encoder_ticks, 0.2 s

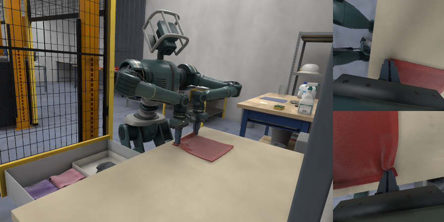R joints 91 35 -107 124 -100 76 -101, 335 -101 178, 1 0 -100, 20 -98 0, 3. L joints 82 32 -99 129 -104 85 21, 297 81 180, 0 1 -100, 98 21 0, 3. Torso joints 374. Base. Camera 1024 -820 568, -72 65 -24, 66 75 8
3082,2448,825,3464,911,2907,896,3,2977,2415,924,3518,865,3011,2282,3,374,0,0,2048

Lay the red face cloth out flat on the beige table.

3079,2446,823,3470,905,2907,904,0,2972,2414,921,3522,859,3009,2287,0,374,0,0,2048
